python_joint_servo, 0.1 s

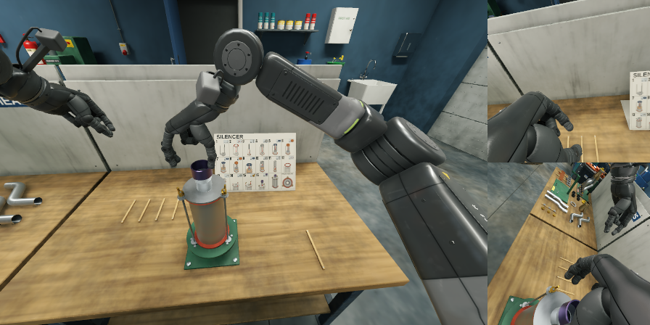R joints 106 15 -66 88 100 -79 3, 425 78 422, 1 0 -100, 26 96 1, 68, tips 15 5 124, 24 88 125, 7 88 126, -10 40 66, -21 39 59. L joints 101 57 -60 90 78 -86 59, 554 311 448, 14 -40 -90, -94 -34 0, 11, tips 15 -28 124, 15 -65 125, 6 -44 74, -10 -41 66, -21 -40 59. Torso joints 281. Base. Head -5 31. Camera 108 -6 629, 82 -8 -56, -9 -100 1
right.servo_j([1.843, 0.258, -1.160, 1.533, 1.746, -1.384, 0.059])
right.gripper.move(0.068)
right.move_thumb(0.015, 0.005, 0.124)
right.move_index(0.024, 0.088, 0.125)
right.move_middle(0.007, 0.088, 0.126)
right.move_ring(-0.010, 0.040, 0.066)
right.move_little(-0.021, 0.039, 0.059)
left.servo_j([1.771, 0.997, -1.056, 1.565, 1.357, -1.504, 1.028])
left.gripper.move(0.011)
left.move_thumb(0.015, -0.028, 0.124)
left.move_index(0.015, -0.065, 0.125)
left.move_middle(0.006, -0.044, 0.074)
left.move_ring(-0.010, -0.041, 0.066)
left.move_little(-0.021, -0.040, 0.059)
torso.move(0.281)
base.move(0.000, 0.000, 0.000)
head.move(-0.087, 0.547)

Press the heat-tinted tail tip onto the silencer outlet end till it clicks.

right.servo_j([1.866, 0.284, -1.133, 1.691, 1.755, -1.392, 0.210])
right.move_index(0.023, 0.089, 0.126)
right.move_middle(0.007, 0.089, 0.126)
right.move_little(-0.022, 0.039, 0.059)
left.servo_j([1.770, 0.997, -1.056, 1.563, 1.357, -1.503, 1.027])
left.gripper.move(0.012)
head.move(-0.086, 0.547)
